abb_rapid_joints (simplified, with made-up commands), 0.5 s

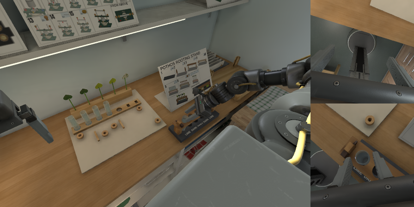R joints 88 95 -123 111 -27 8 -124, 374 -494 1022, 42 42 -81, 72 -70 1, 44. L joints 145 12 -113 121 -51 41 -157, 379 75 1349, 0 0 -100, 0 -100 0, 110. Torso joints 919. Base. Head -40 46. Camera 112 -52 1615, 53 -45 -72, -64 -77 0
T_ROB_R: MoveAbsJ [88.0,95.0,-123.0,111.0,-26.6,8.4,-124.3], v10, fine, tool0;
T_ROB_R: g_MoveTo 43.9;
T_ROB_L: MoveAbsJ [145.3,11.5,-112.9,121.3,-50.9,40.7,-156.9], v10, fine, tool0;
T_ROB_L: g_MoveTo 110.0;
Set_torso [918.6];
Set_base [0.0,0.0,0.0];
Set_head [-40.0,46.1];

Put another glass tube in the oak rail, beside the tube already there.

T_ROB_R: MoveAbsJ [91.7,89.0,-114.3,116.3,-35.0,1.4,-108.9], v200, fine, tool0;
T_ROB_R: g_MoveTo 46.9;
